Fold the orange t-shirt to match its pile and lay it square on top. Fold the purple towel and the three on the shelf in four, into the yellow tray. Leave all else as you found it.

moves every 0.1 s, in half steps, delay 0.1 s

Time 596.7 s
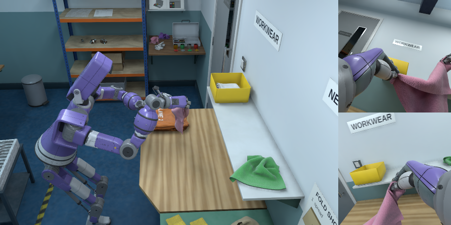C534 R524720604540560569592470474000t512544625i521552626m504554628r487547621e449762552 L505752655584507446460575448000t511455623i522449626m503447628r488453622e404774722

Re502490490
L500502500
hold
hold
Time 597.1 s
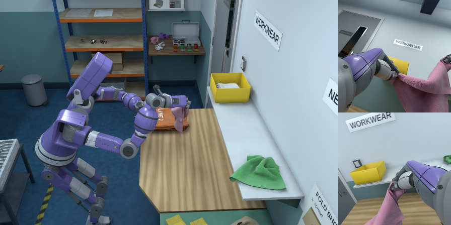C534 R524720604538561570592472473000t512544625i521552626m504554628r487547621e449761552 L505753655584506446460575447000t511455623i522449626m503447628r488453622e404775721

hold
hold
Le496512494
L500500498e489536483
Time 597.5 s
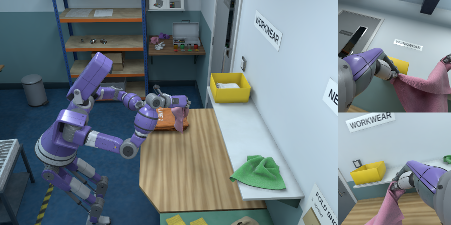C534 R524720604538561570592472473000t512544625i521552626m504554628r487547621e449761552 L505753656584506446461575447000t511455623i522449626m503447628r488453622e404775721

Le483554473
Le482562465
Le482564459
Le482564455
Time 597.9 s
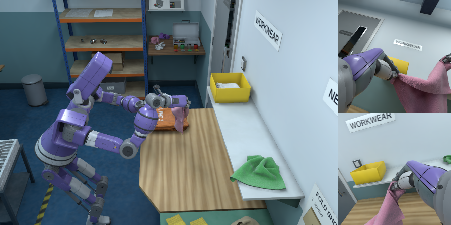C534 R524720604538561570592472474000t512544625i521552626m504554628r487547621e449761552 L505753655584506446460575447000t511455623i522449626m503447628r488453622e401784716

Le484562449
Le486558447
Le488550445
Le490544446
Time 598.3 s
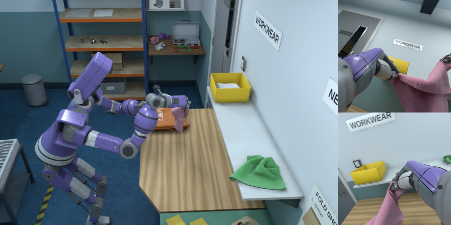C534 R524720604538561570592472474000t512544625i521552626m504554628r487547621e449761552 L505753655584506446460575447000t511455623i522449626m503447628r488453622e398796707

Le492538448
Le494534452
Le496528456
Le498524458
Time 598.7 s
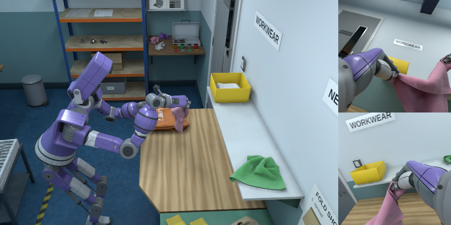C534 R524720604538561570592472474000t512544625i521552626m504554628r487547621e449761552 L505753655584506446460575447000t511455623i522449626m503447628r488453622e396804696

Le498520460
L500500500e498518462
Le500516464
Le499514466
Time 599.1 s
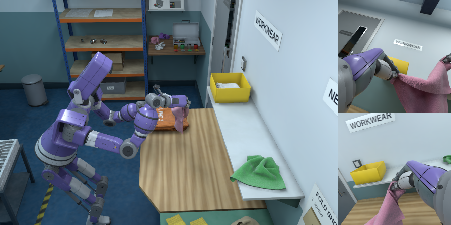C534 R524720604538561570592472473000t512544625i521552626m504554628r487547621e449760552 L505753655584506446460575447000t511455623i522449626m503447628r488453622e396809688

Le499512466
Le499510466
Le499510466
Le501510466
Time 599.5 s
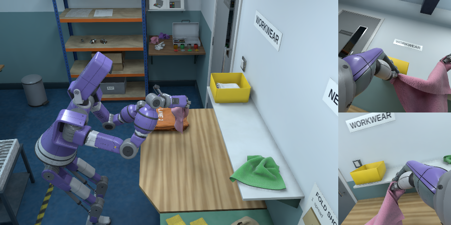C534 R524720604538561570592472474000t512544625i521552626m504554628r487547621e449761552 L505753655584506446461575447000t511455623i522449626m503447628r488453622e396811681

Le501510466
Lt509463478i497526487m502518490e501508466
R500498502500502500500 L498504500496500500500t507477488i498514494m501508494r499492501
R500498506502504500500 L498510500492500498500t504507499i500491500m500489498r499479502
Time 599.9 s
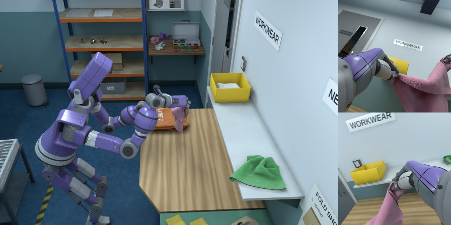C534 R524720604539561570592472473000t512544625i521552626m504554628r487547621e449761552 L505753655584506446460575447000t512455623i521449626m504447628r488453622e396813674

R500498508502506502500 L498514500488500497500t503529501i500473500m500480497r499468501
R500498510502506502500e502494498 L496514500486500497500t504533502i500472499m501477498r500478500
R500496510504508502500e500492492 L496516500484500497500t502526501i499479499r501491498
R498496510504510502500e500490494 L496518500482502497500t501509500i500493499r501496498
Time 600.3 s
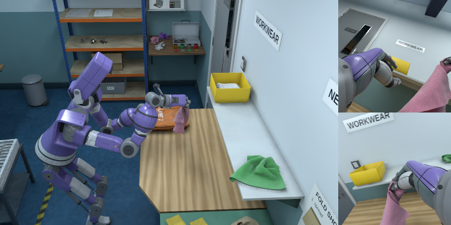C534 R524719606540560569591473470000t512544625i521552626m504554628r487547621e450760552 L505755655584501446461571441034t515477625i521427626m504429625r486424623e394814670

R497494512504510502500 L496520498480502497500t500501500i500499500
R497496514504510502500 L496524498478502497500
R499496516504510502500 L494524498478500495500
R497496516504510504500e504488504 L494522498478500495500
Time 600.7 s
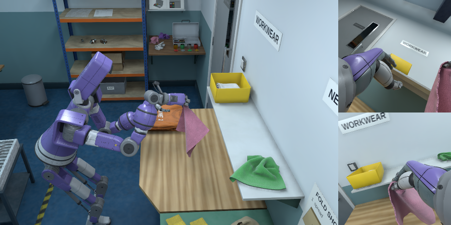C534 R524718609545559567589475462000t512544625i521552626m504554628r487547621e450758553 L504759655583490445462562431050t515486625i521420625m504421625r487420621e390816665

R497496516504512504500e504482500 L494526498476500495500
R499496514504512502500e504484502 L494526498474502495500
R499494516504512502500e504484508 L494528496474502495500
R499498516504512504500e504484506 L496528498474502495500
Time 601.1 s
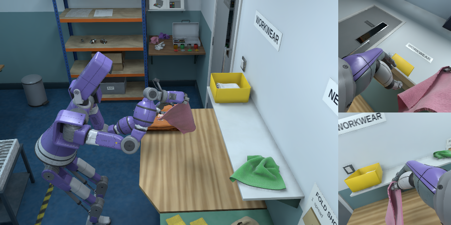C534 R524717612549558565586478454000t512544625i521552626m504554628r487547621e451755554 L502764655582477448464550421050t515486625i521420625m504421625r487420621e387817659

R497494516504512504500e504480508 L496526498476502495500e489502485
R497496516504512504500e504482510 L494528498476500497500e488502491
R497494516504512502500e504480510 L494526498476500497500e488502495
R497494516504512502500e504480510 L494526496474502495500e492502500
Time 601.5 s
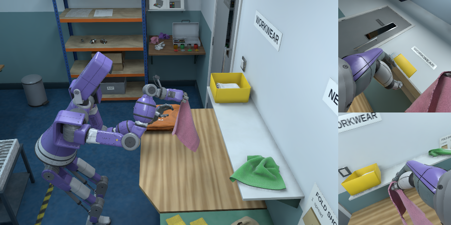C534 R524716615553557562582482446000t512544625i521552626m504554628r487547621e452752556 L501769655581466452465537414050t515486625i521420625m504421625r487420621e384817656

R497496516504512504500e504480510 L496524496476502495500e494502504
R499496516504510502500e504480510 L496522498478502497500e496502506
R499496512504510502500 L496520498480500497500e496500506
R500496510504508502500i497475487 L496520498482500497500e498500504
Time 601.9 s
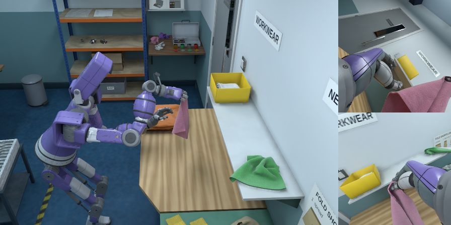C534 R524716618557556560578485440000t512544625i521552626m504554628r487547621e452748558 L500774654579456458465523409050t515486625i521420625m504421625r487420621e383818656

R498498510504508502500 L496518498484500497500e498500504
R500498510502508502500 L496516498486500497500e500500504
R500496510502506502500 L498512498488502497500
R500498508502504502500 L498510498490502498500
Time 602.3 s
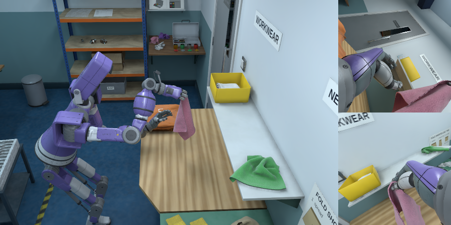C534 R523715620559556558575487435000t512544625i522552626m504554628r487547621e452746561 L499777654579451463465514407050t515486625i521420625m504421625r487420621e383818657

hold
R500498500500502500500 L500502498498500500500
hold
L500500500
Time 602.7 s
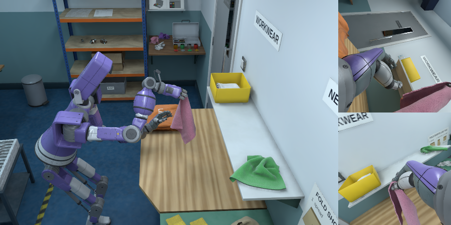C534 R523715621560556557574488434000t512544625i522552626m504554628r487547621e453745562 L499778654578448465465510407050t515486625i521420625m504421625r487420621e383818657

hold
hold
hold
hold
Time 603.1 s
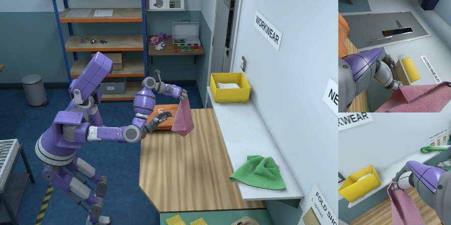C534 R523715621560556557574488434000t512544625i522552626m504554628r487547621e453745562 L499778654578448465465510407050t515486625i521420625m504421625r487420621e383818657

hold
hold
hold
hold
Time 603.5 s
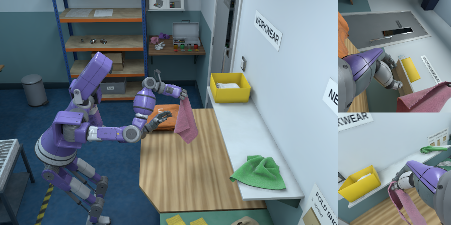C534 R523715621560556557574488434000t512544625i522552626m504554628r487547621e453745562 L499778654578448465464510407050t515486625i521420625m504421625r487420621e383818657

hold
hold
hold
hold
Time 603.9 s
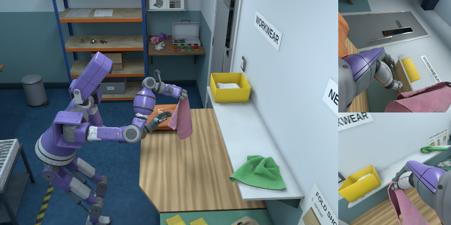C534 R523715621560556557574488434000t512544625i522552626m504554628r487547621e453745562 L499778654578448465464510407050t515486625i521420625m504421625r487420621e383818657

hold
hold
hold
hold
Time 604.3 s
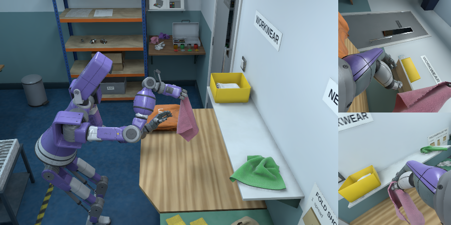C534 R523715621560556557574488434000t512544625i522552626m504554628r487547621e453745562 L499778654578448465464510407050t515486625i521420625m504421625r487420621e383818657

hold
hold
hold
hold
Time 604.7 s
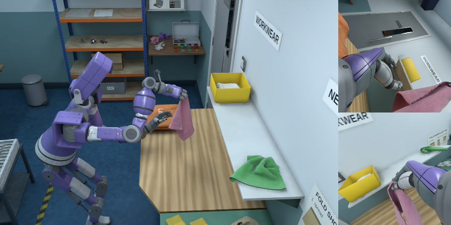C534 R523715621560556557574488434000t512544625i522552626m504554628r487547621e453745562 L499778654578448465464510407050t515486625i521420625m504421625r487420621e383818657

hold
hold
hold
hold
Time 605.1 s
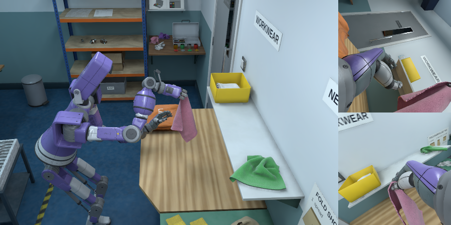C534 R523715621560556557574488434000t512544625i522552626m504554628r487547621e453745562 L499778654578448465464510407050t515486625i521420625m504421625r487420621e383818657

hold
hold
hold
hold
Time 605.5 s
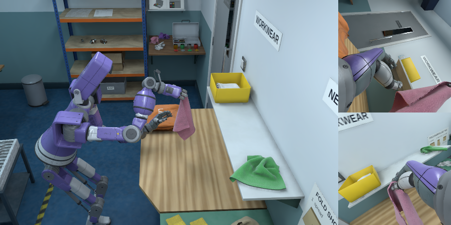C534 R523715621560556557574488434000t512544625i522552626m504554628r487547621e453745562 L499778654578448465464510407050t515486625i521420625m504421625r487420621e383818657

hold
hold
hold
hold
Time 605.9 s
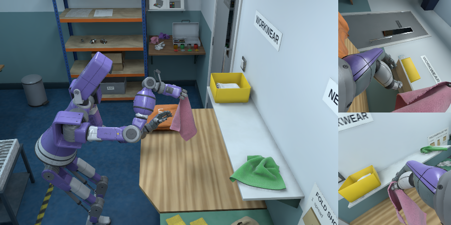C534 R523715621560556557574488434000t512544625i522552626m504554628r487547621e453745562 L499778654578448465464510407050t515486625i521420625m504421625r487420621e383818657

hold
hold
hold
hold
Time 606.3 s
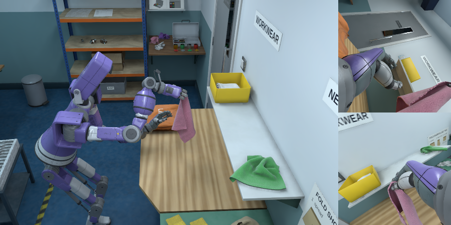C534 R523715621560556557574488434000t512544625i522552626m504554628r487547621e453745562 L499778654578448465464510407050t515486625i521420625m504421625r487420621e383818657

hold
hold
hold
hold
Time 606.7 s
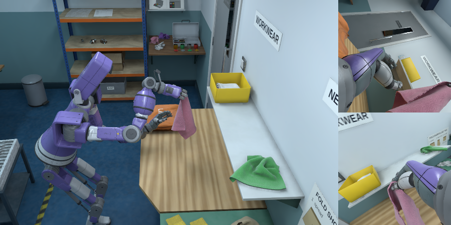C534 R523715621560556557574488434000t512544625i522552626m504554628r487547621e453745562 L499778654578448465464510407050t515486625i521420625m504421625r487420621e383818657

hold
hold
hold
hold
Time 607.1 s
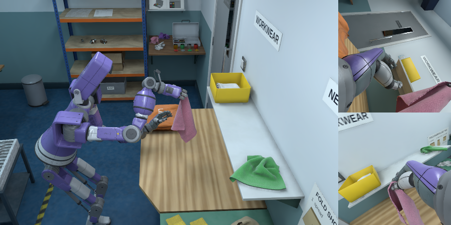C534 R523715621560556557574488434000t512544625i522552626m504554628r487547621e453745562 L499778654578448465464510407050t515486625i521420625m504421625r487420621e383818657

hold
hold
hold
hold
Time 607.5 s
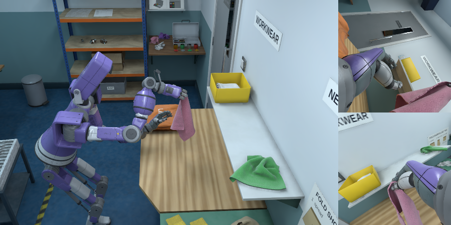C534 R523715621560556557574488434000t512544625i522552626m504554628r487547621e453745562 L499778654578448465464510407050t515486625i521420625m504421625r487420621e383818657

hold
hold
hold
hold
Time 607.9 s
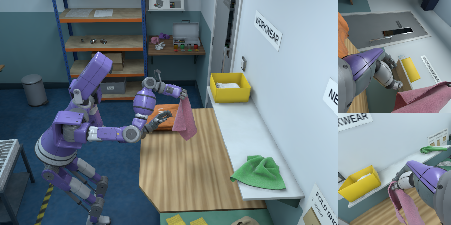C534 R523715621560556557574488434000t512544625i522552626m504554628r487547621e453745562 L499778654578448465464510407050t515486625i521420625m504421625r487420621e383818657

hold
hold
hold
hold
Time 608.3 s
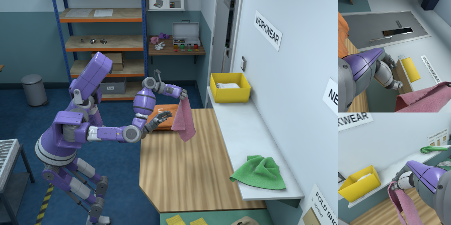C534 R523715621560556557574488434000t512544625i522552626m504554628r487547621e453745562 L499778654578448465464510407050t515486625i521420625m504421625r487420621e383818657

hold
hold
hold
hold
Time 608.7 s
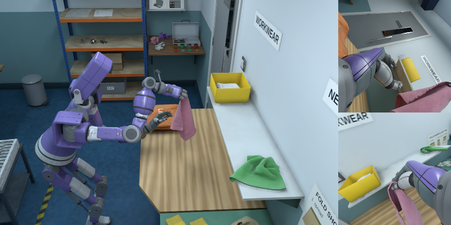C534 R523715621560556557574488434000t512544625i522552626m504554628r487547621e453745562 L499778654578448465464510407050t515486625i521420625m504421625r487420621e383818657

hold
hold
hold
hold
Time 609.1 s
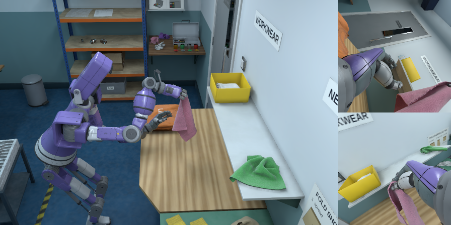C534 R523715621560556557574488434000t512544625i522552626m504554628r487547621e453745562 L499778654578448465464510407050t515486625i521420625m504421625r487420621e383818657

hold
hold
hold
hold
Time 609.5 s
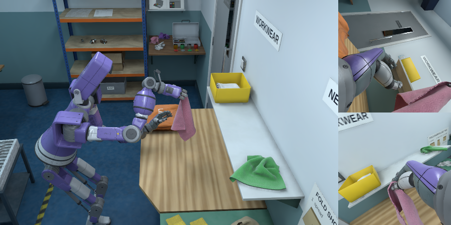C534 R523715621560556557574488434000t512544625i522552626m504554628r487547621e453745562 L499778654578448465464510407050t515486625i521420625m504421625r487420621e383818657

hold
hold
hold
hold
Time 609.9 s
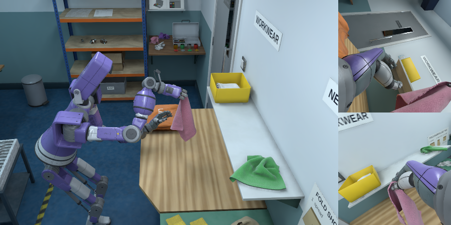C534 R523715621560556557574488434000t512544625i522552626m504554628r487547621e453745562 L499778654578448465464510407050t515486625i521420625m504421625r487420621e383818657

hold
hold
hold
hold
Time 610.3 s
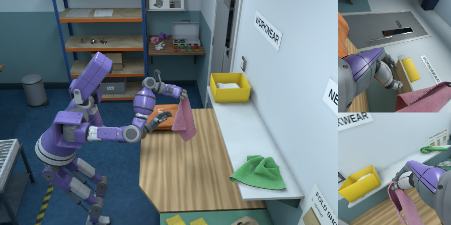C534 R523715621560556557574488434000t512544625i522552626m504554628r487547621e453745562 L499778654578448465464510407050t515486625i521420625m504421625r487420621e383818657

hold
hold
hold
hold
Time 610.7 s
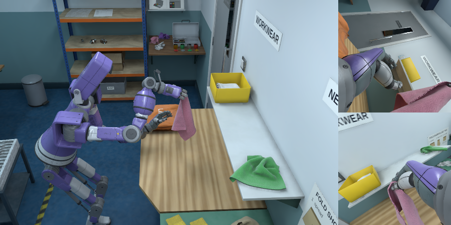C534 R523715621560556557574488434000t512544625i522552626m504554628r487547621e453745562 L499778654578448465464510407050t515486625i521420625m504421625r487420621e383818657

hold
hold
hold
hold
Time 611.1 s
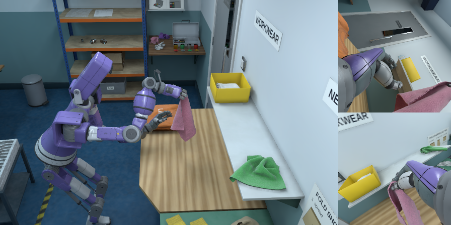C534 R523715621560556557574488434000t512544625i522552626m504554628r487547621e453745562 L499778654578448465464510407050t515486625i521420625m504421625r487420621e383818657

hold
hold
hold
hold
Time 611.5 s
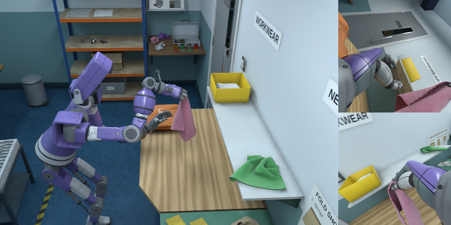C534 R523715621560556557574488434000t512544625i522552626m504554628r487547621e453745562 L499778654578448465464510407050t515486625i521420625m504421625r487420621e383818657

hold
hold
hold
hold
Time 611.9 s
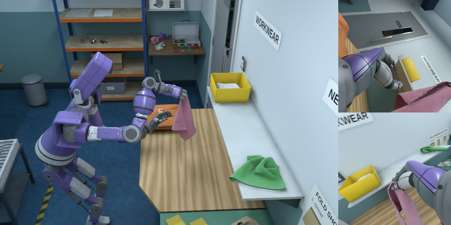C534 R523715621560556557574488434000t512544625i522552626m504554628r487547621e453745562 L499778654578448465464510407050t515486625i521420625m504421625r487420621e383818657

hold
hold
hold
hold
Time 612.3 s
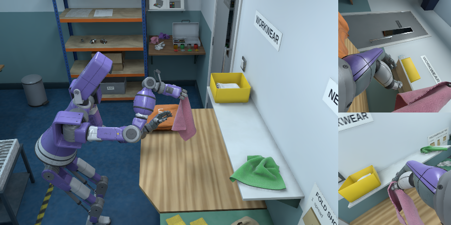C534 R523715621560556557574488434000t512544625i522552626m504554628r487547621e453745562 L499778654578448465464510407050t515486625i521420625m504421625r487420621e383818657

hold
hold
hold
hold
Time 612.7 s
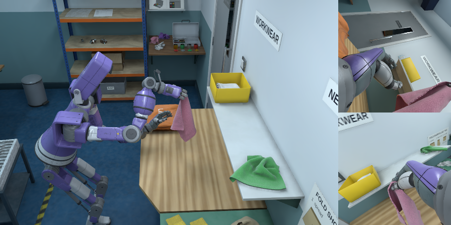C534 R523715621560556557574488434000t512544625i522552626m504554628r487547621e453745562 L499778654578448465464510407050t515486625i521420625m504421625r487420621e383818657

hold
hold
hold
hold
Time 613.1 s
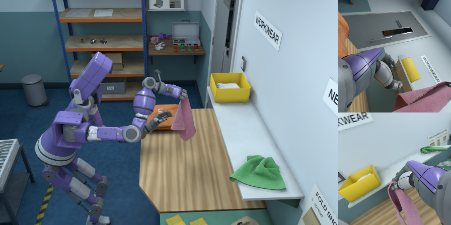C534 R523715621560556557574488434000t512544625i522552626m504554628r487547621e453745562 L499778654578448465464510407050t515486625i521420625m504421625r487420621e383818657

hold
hold
hold
hold
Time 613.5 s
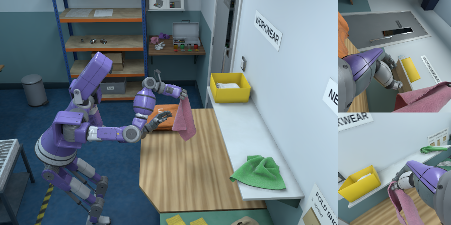C534 R523715621560556557574488434000t512544625i522552626m504554628r487547621e453745562 L499778654578448465464510407050t515486625i521420625m504421625r487420621e383818657

hold
hold
hold
hold
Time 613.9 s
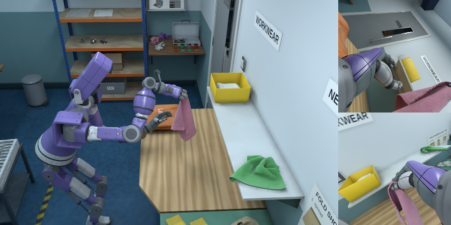C534 R523715621560556557574488434000t512544625i522552626m504554628r487547621e453745562 L499778654578448465464510407050t515486625i521420625m504421625r487420621e383818657

hold
hold
hold
hold
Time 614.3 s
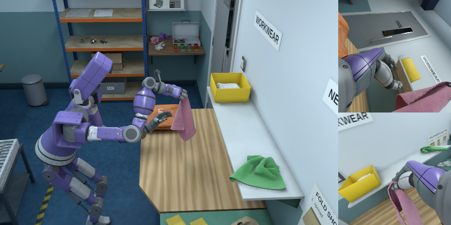C534 R523715621560556557574488434000t512544625i522552626m504554628r487547621e453745562 L499778654578448465464510407050t515486625i521420625m504421625r487420621e383818657

hold
hold
hold
hold
hold
